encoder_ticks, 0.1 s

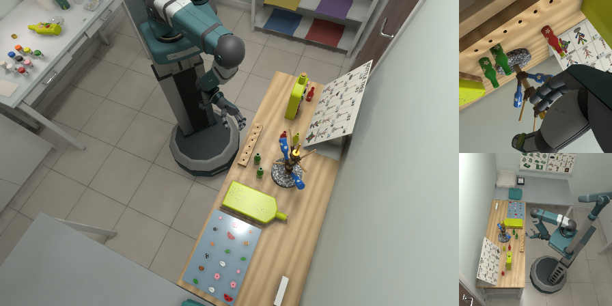R joints -19 83 135 -110 -113, 429 89 219, 97 -25 -2, 21 85 -48, 51, tips 15 14 125, 21 80 126, 4 80 126. Torso joints 858. Base. Camera 930 -116 1163, -38 13 -91, 43 90 -6
1830,2991,3578,800,766,51,15,14,125,21,80,126,4,80,126,858,0,0,2048

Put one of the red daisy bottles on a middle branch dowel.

1829,2990,3578,800,766,51,15,13,125,21,80,126,4,80,126,858,13,1,2131
